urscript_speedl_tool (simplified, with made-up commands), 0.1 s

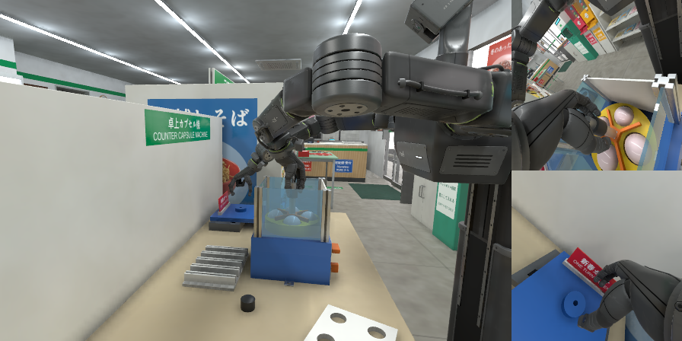R -58 262 1135, -1 100 0, -99 -1 16, 58, tips 13 4 105, 19 74 105, 5 75 105, -8 33 56, -18 33 50. L 107 163 748, 0 100 0, -63 0 -78, 38, tips 12 -15 104, 17 -65 105, 3 -67 106, -11 -64 102, -24 -66 92. Base. Camera 1142, 0 14 99, 100 -1 0

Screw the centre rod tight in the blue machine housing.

right: speedl(in_tool([0.000, 0.000, 0.000, 0.00, 0.00, 0.00]), a=5)
right: rq_move(70)
right: set_thumb([0.000, 0.000, 0.000])
right: set_index([0.000, 0.000, 0.000])
right: set_middle([0.000, 0.000, 0.000])
right: set_ring([0.000, 0.000, 0.000])
right: set_little([0.000, 0.000, 0.000])
left: speedl(in_tool([-0.050, 0.001, -0.003, 0.00, -0.02, -0.29]), a=5)
left: rq_move(145)
left: set_thumb([0.000, 0.000, 0.000])
left: set_index([0.002, -0.013, 0.006])
left: set_middle([0.000, 0.000, 0.000])
left: set_ring([0.000, 0.000, 0.000])
left: set_little([0.000, 0.000, 0.000])
set_base([0.000, 0.000, 0.00])
